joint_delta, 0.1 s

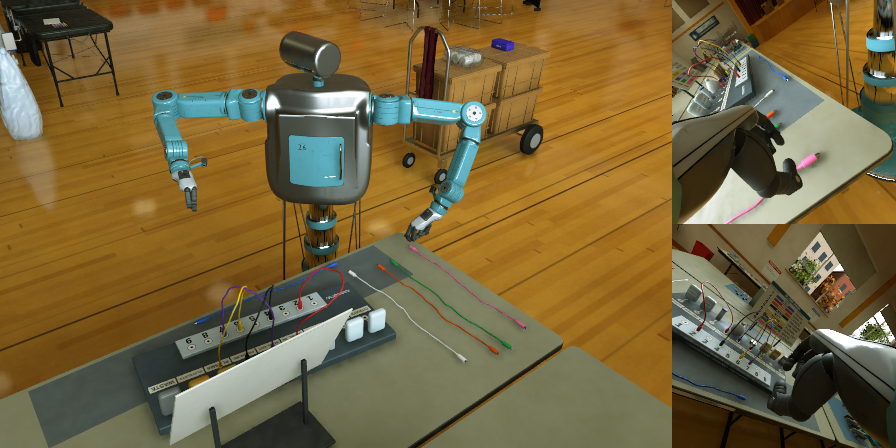R joints 76 90 -83 119 75 -21 11, 473 -350 293, 34 16 -93, 84 39 37, 10, tips 17 30 106, 18 65 108, 7 44 74. L joints 99 100 -148 113 122 -24 -72, 206 374 58, -16 -9 -98, -64 77 3, 15, tips 17 -26 107, 18 -68 108, 7 -44 74. Torso joints 391. Base. Camera 2016 229 1244, -84 -7 -53, -8 100 0

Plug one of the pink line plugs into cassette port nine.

R500501500501500500500499t500500500i500500500m500500500 L444449503476633554382500t500500500i500500500m500500500 B500500500
